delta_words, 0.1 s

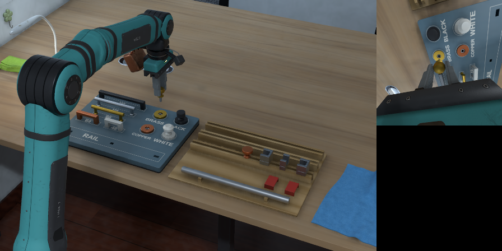R -105 1058 1683, 1 100 -1, -43 0 -90, 28. Camera 1935, -1 58 81, 100 2 0

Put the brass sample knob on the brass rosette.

R left 5 down 31 away 5 tipaway 0 close 28
